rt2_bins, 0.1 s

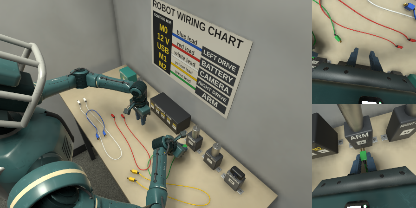R 602 -132 48, 70 -1 -72, 0 -100 1, 17. L 499 86 131, 0 1 -100, -1 100 1, 34. Base. Camera 123 -541 954, 43 57 -70, 80 -61 0

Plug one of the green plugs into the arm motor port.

0 128 128 128 128 128 128 255 128 128 128 128 128 128 177 128 128 128
